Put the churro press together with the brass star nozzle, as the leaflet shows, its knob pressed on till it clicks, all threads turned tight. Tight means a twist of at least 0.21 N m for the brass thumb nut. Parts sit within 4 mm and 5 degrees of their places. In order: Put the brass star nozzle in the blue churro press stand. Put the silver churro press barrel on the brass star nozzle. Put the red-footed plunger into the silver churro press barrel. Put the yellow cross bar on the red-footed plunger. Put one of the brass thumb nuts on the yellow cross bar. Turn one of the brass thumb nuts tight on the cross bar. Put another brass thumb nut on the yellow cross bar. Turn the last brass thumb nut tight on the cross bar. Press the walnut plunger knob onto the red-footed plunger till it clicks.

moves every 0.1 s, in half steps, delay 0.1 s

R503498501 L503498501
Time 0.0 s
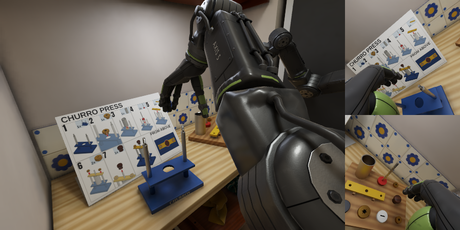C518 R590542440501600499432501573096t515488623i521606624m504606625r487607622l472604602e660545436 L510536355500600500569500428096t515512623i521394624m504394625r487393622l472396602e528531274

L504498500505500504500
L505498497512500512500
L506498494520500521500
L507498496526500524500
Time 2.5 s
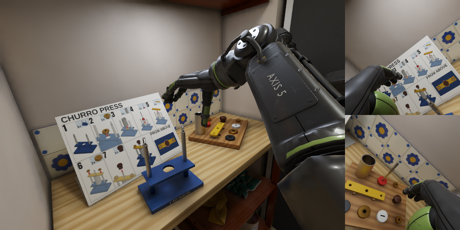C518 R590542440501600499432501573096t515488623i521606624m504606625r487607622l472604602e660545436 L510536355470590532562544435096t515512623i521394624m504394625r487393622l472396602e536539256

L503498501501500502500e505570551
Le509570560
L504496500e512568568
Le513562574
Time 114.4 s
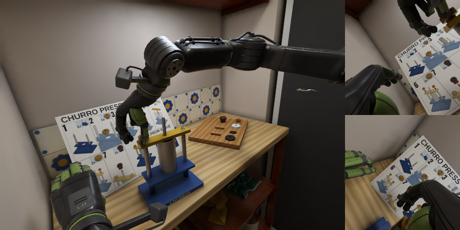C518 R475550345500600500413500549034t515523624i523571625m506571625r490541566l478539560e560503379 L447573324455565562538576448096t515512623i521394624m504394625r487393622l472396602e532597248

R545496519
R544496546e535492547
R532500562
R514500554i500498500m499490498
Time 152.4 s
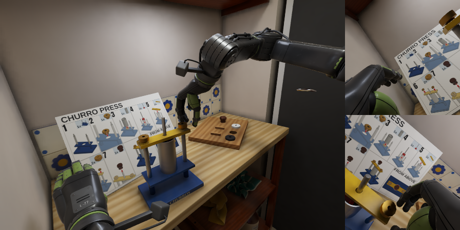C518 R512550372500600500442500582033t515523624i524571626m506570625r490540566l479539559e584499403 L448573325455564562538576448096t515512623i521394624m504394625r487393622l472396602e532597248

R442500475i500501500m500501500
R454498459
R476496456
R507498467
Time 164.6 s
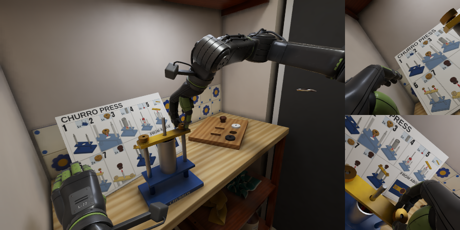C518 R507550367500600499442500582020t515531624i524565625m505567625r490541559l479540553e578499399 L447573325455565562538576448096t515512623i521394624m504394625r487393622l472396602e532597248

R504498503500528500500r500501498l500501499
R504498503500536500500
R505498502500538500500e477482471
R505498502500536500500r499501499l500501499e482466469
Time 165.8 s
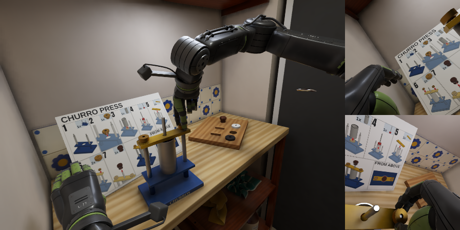C518 R507550367499600500494500600020t510531624i525564625m507567625r490543556l478542551e570491387 L447573325455565562538576448096t515512623i521394624m504394625r487393622l472396602e532597248

R505498502500508500500
R505498502500508500500
R505498502500510500500e492514498
R505498502500510500500t513534484i496484494m498481491e492516498
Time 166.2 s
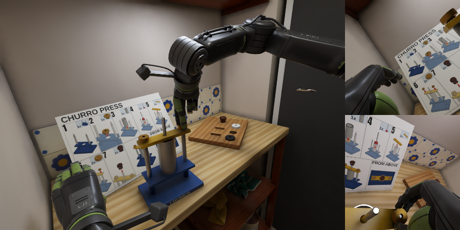C518 R507550367499600500499500600020t511530624i525564625m507567625r490543556l478542551e569491386 L447573325455565562538576448096t515512623i521394624m504394625r487393622l472396602e532597248

R505498502500508500500e492514498
R505498502500508500500t514534484e491512496
R505498502500510500500
R505498502500510500500
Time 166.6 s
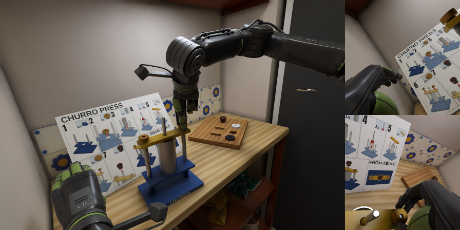C518 R507550367499600500505500600020t511530624i524564625m505566625r490543556l478542551e568494386 L447573325455565562538576448096t515512623i521394624m504394625r487393622l472396602e532598248

R504498500499510498500
R504498500499508498500
R505498502500508500500t514535484m500482492
R505498502500510500500
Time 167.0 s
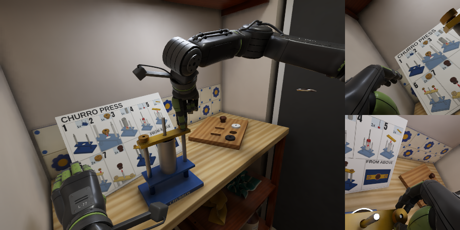C518 R507550367500600500509501600020t512530624i524564625m505566625r490543556l478542551e567495385 L447573325455565562538576448096t515512623i521394624m504394625r487393622l472396602e532598248

R505498502500510500500
R505498502500510500500
R505498502500510500500
R504498500500500500500t515535484
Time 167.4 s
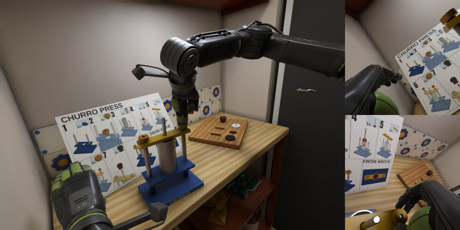C518 R507550367499600500515500599020t512530624i524564625m505566625r490543556l478542551e566495385 L447573325455565562538576448096t515512623i521394624m504394625r487393622l472396602e532598248

hold
hold
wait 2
Rt512530487i497486495m501485494
Rt506513496i499494498m501494498
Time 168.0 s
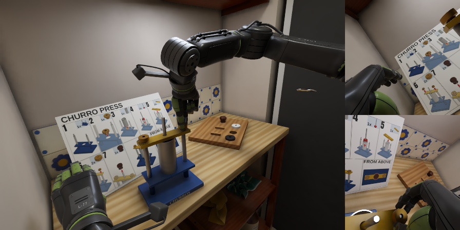C518 R507550367499600500513500599021t513530624i524564625m505566625r490543556l478542551e566495385 L447573325455565562538576448096t515512623i521394624m504394625r487393622l472396602e532598248

R503496501t500499500i500501500m500501500
Rt500497500i500503500m499502500
Rt501496500i500505500m499504500
Rt502485500i500515501m500514500r500498503l501498502
Rt502476500i500523501m501522500r500497504l500499503
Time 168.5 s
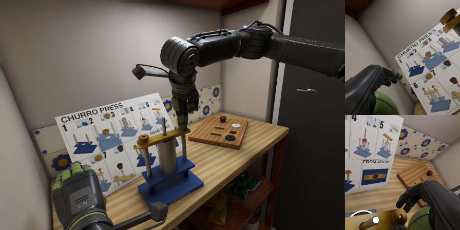C518 R507550367500600500514500599030t513525624i524569625m505570625r490543556l478542551e566495385 L448573325455565562538576448096t515512623i521394624m504394625r487393622l472396602e532598248

Rt501482500i499516500m501516500r500498507l501498506
Rm501507500l500499504
Rr500500504
Ri500501500l500500502
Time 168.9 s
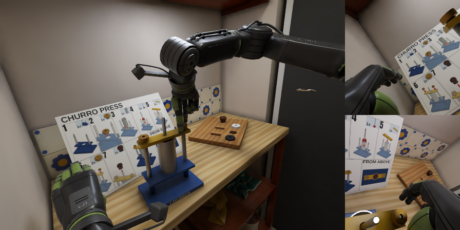C518 R507550367500600500514500599069t515505624i523588625m506589625r490540563l478540557e566495385 L447573325455565562538576448096t515512623i521394624m504394625r487393622l472396602e532598248

Rr500500502
hold
R504496500l501500501
R505494502
R511480512
R520464528e528460509
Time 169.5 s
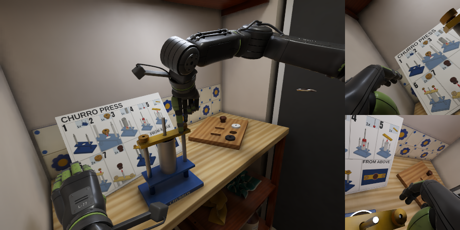C518 R507550367500600500514500599070t514504624i523589625m506589625r490540566l479540559e566495385 L447573325455565562538576448096t515512623i521394624m504394625r487393622l472396602e532598248

R535470554500496500500l500499501e551440522
R549492576500494500500e566456544
R558512587500492500500e570488559
R557522590500492500500e570508564
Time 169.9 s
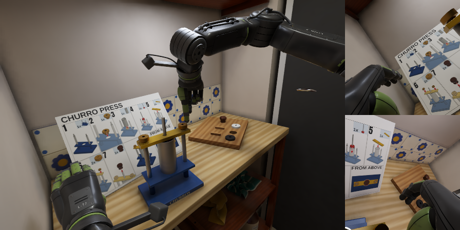C518 R513545378499600500512500599070t514504624i523589625m506589625r490540566l479539560e576486390 L447573325455564562538576448096t515512623i521394624m504394625r487393622l472396602e532597248

R556526588500494500500e570514559
R554526584500494500500e571516554
R556528583500494500500e575518548
R557526585500494500500e576518542
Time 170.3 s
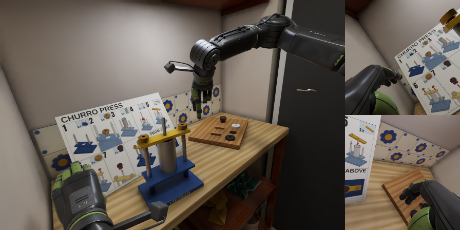C518 R525551397499600499507501600070t514504624i523589625m506589625r490540566l479539560e592488403 L447573325455565562538576448096t515512623i521394624m504394625r487393622l472396602e532597248

R555526586500494500500
R555526586500494500500
R555528586502494499500
R555528586502492499500
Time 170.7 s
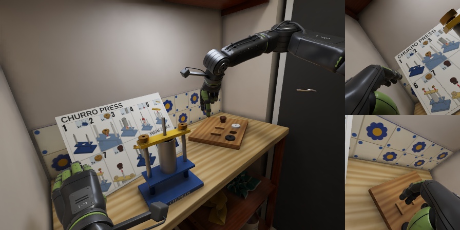C518 R537557415499600499502501600070t514504624i523589625m506589625r490540566l479539560e608493412 L448573325455565562538576448096t515512623i521394624m504394625r487393622l472396602e532598248

R554528584500492500500
R554526584501494502500
R554526584503494501500
R554526584502494499500
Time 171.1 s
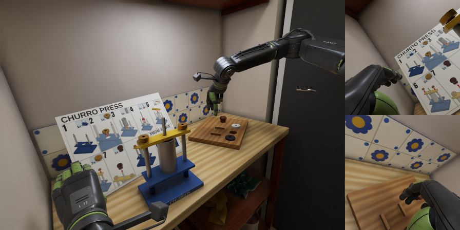C518 R548564434500600499497501600070t514504624i523589625m506589625r490540566l479539560e625500416 L448573325455565562538576448096t515512623i521394624m504394625r487393622l472396602e532598248

R554526584500494500500
R554526584500494500500e550520499
R554526584501494502500e540518498
R552524585503494501500e537520497
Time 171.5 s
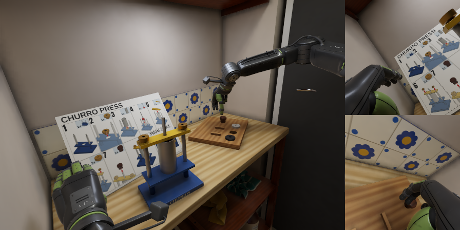C518 R560570453500600499492501600070t514504624i523589625m506589625r490540566l479539560e637506417 L448573325455565562538576448096t515512623i521394624m504394625r487393622l472396602e532597248

R553528583502494499500e529520498
R551524579
R542520566501496502500
R532514549501496502500
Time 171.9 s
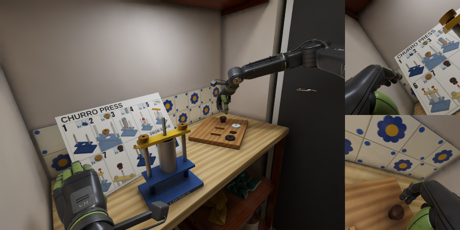C518 R571576471500600499488501599070t514504624i523589625m506589625r490540566l479539560e643510417 L448573325455565562538576448096t515512623i521394624m504394625r487393622l472396602e532598248

R517506527
hold
hold
R500496496
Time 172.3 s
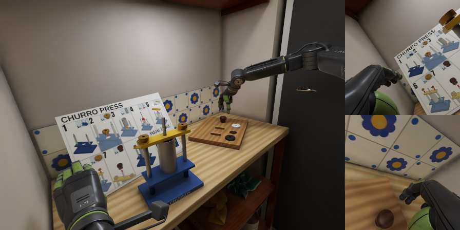C518 R575579479500600499486501599070t514504624i523589625m506589625r490540566l479539560e644512417 L448573325455565562538576448096t515512623i521394624m504394625r487393622l472396602e532598248

Rt501505500i500496500m500496500
R496510497502500499500t501506500i500495500m500495500
R491526496t500506500i500495500m500495500
R491534496502498499500t500505500i500495500m500495500
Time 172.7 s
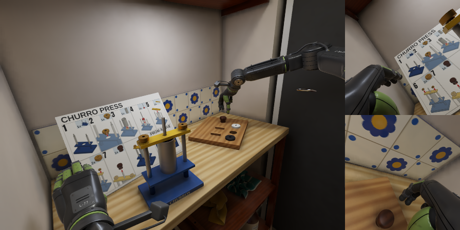C518 R575580478500600500486500599063t515508624i523586625m506585625r490540566l479539560e644513417 L448573325455565562538576448096t515512623i521394624m504394625r487393622l472396602e532598248

R491534496t500505500i500495500m500495500
R495528498t500505500i500495500m500495500
R498522497t500504500i500495500m500495500
R500516496t500504500i500495500m500495500
